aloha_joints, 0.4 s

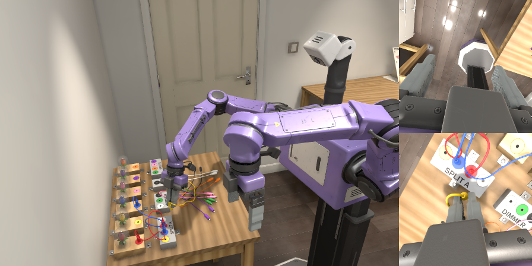R joints 109 36 64 85 -58 -70 28, 618 -148 117, 25 18 -95, 60 -80 1, 10. L joints 158 16 20 73 14 -109 48, 531 249 382, 0 0 -100, 0 -100 0, 94. Torso joints 759. Base. Camera 798 718 882, -30 -83 -47, -93 36 -6
[2.754, 0.275, 0.340, 1.280, 0.239, -1.901, 0.841, 1.00, 1.894, 0.624, 1.120, 1.491, -1.004, -1.217, 0.489, 0.11, 0.759, 0.000, 0.000, 0.000]

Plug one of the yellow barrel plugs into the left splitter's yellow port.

[2.753, 0.276, 0.340, 1.281, 0.237, -1.899, 0.840, 1.00, 1.966, 0.375, 0.951, 1.490, -1.355, -1.012, 1.356, 0.00, 0.759, 0.000, 0.000, 0.000]
